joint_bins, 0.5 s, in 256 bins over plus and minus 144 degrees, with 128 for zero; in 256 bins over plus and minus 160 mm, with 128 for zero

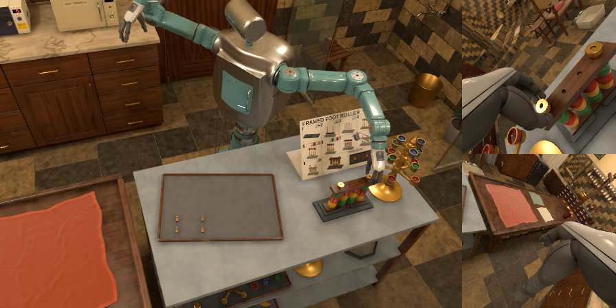R joints 122 58 -54 93 84 -115 31, 444 -363 1315, 0 0 -100, 100 0 0, 96, tips 15 -12 123, 21 106 124, 4 106 125. L joints 93 133 -90 89 90 -50 6, 140 764 997, -1 0 -100, -66 -75 1, 30, tips 16 -24 124, 24 -69 125, 6 -69 125. Torso joints 292. Base. Camera 1384 905 2281, -54 -39 -75, -64 76 7

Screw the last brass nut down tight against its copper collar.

128 128 128 128 128 128 128 255 128 128 128 128 128 128 128 128 128 119 120 134 128 113 106 187 80 128 128 128 128 128 128 128 128 128 128 128 128 128
